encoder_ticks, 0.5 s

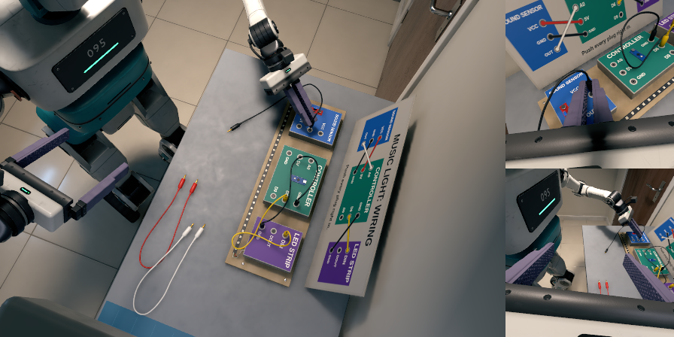R joints 54 65 -16 114 -39 90 -37, 315 -169 357, -15 86 -49, 99 16 -4, 128. L joints 11 59 -18 124 -145 56 33, 542 293 90, 78 -15 -61, -20 -98 0, 10. Torso joints 344. Camera 732 -214 1071, -21 28 -94, 78 63 2
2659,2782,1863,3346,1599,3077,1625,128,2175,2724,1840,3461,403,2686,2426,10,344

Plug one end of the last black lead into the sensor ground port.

2660,2781,1862,3345,1598,3077,1625,128,2162,2711,1832,3445,383,2671,2424,0,344
